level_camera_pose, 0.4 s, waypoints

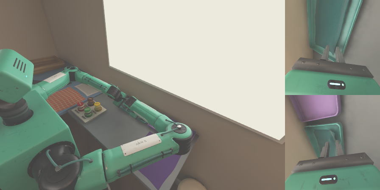R 26 685 707, 31 86 40, -54 51 -67, 22. L -107 684 823, 32 85 41, -54 52 -66, 21. Base. Camera 725, 3 57 82, 100 -5 0
R506671427531586540446551433022 L473671456532585541446552434021 B500500500

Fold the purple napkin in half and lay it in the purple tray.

R511662410526590534443543430028 L477661439528590534444544430025
